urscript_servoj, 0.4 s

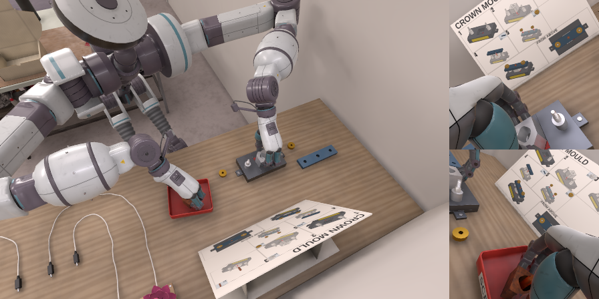R joints 140 50 -100 134 62 -71 73, 618 -72 45, 0 0 -100, 95 30 0, 39, tips 22 28 153, 34 87 154, 8 87 154. L joints -27 113 67 128 71 -62 54, 664 236 68, -1 0 -100, -98 22 1, 39, tips 22 -26 153, 34 -86 154, 9 -86 155. Torso joints 285. Base. Camera 945 -183 854, -42 34 -84, 61 79 2
servoj([2.4377, 0.8808, -1.7416, 2.3395, 1.0780, -1.2381, 1.2733]) # right
rq_move(171) # right
set_thumb([0.022, 0.028, 0.153]) # right
set_index([0.034, 0.087, 0.154]) # right
set_middle([0.008, 0.087, 0.154]) # right
servoj([-0.4722, 1.9688, 1.1779, 2.2356, 1.2357, -1.0766, 0.9508]) # left
rq_move(171) # left
set_thumb([0.022, -0.026, 0.153]) # left
set_index([0.034, -0.086, 0.154]) # left
set_middle([0.009, -0.086, 0.155]) # left
set_torso([0.285])
set_base([0.000, 0.000, 0.0000])

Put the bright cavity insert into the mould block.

servoj([2.4391, 0.8817, -1.7404, 2.3403, 1.0807, -1.2386, 1.2729]) # right
rq_move(203) # right
set_thumb([0.024, 0.068, 0.139]) # right
set_index([0.032, 0.067, 0.148]) # right
set_middle([0.007, 0.068, 0.147]) # right
servoj([-0.4818, 1.9688, 1.1670, 2.2408, 1.2140, -1.0656, 0.9634]) # left
rq_move(203) # left
set_thumb([0.026, -0.068, 0.139]) # left
set_index([0.032, -0.065, 0.149]) # left
set_middle([0.008, -0.066, 0.147]) # left
